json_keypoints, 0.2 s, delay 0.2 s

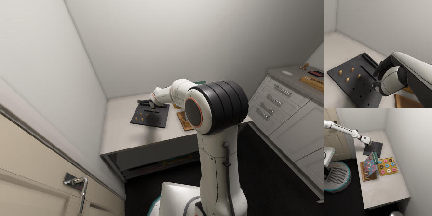R 660 318 149, 7 9 -99, 98 21 8, 16, tips 21 48 176, 34 85 178, 9 85 178, -14 57 94, -30 55 84. Base. Head 8 45. Camera 22 168 799, 71 10 -70, 13 -99 0
{"arm": {"points": [651.8, 307.1, 268.7, 642.3, 314.1, 148.0, 677.5, 321.5, 151.0], "thumb": [21.2, 47.7, 176.5], "index": [33.7, 85.2, 178.2], "middle": [8.6, 85.0, 178.3], "ring": [-14.0, 57.2, 93.7], "little": [-30.3, 55.1, 84.4]}, "base": [0.0, 0.0, 0.000], "head": [0.135, 0.777]}

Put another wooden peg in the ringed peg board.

{"arm": {"points": [673.5, 391.0, 224.6, 656.0, 385.7, 104.6, 691.9, 389.2, 104.6], "thumb": [21.3, 47.8, 176.5], "ring": [-14.1, 57.6, 93.4], "little": [-30.0, 55.4, 83.9]}, "base": [0.2, 0.1, 0.000]}
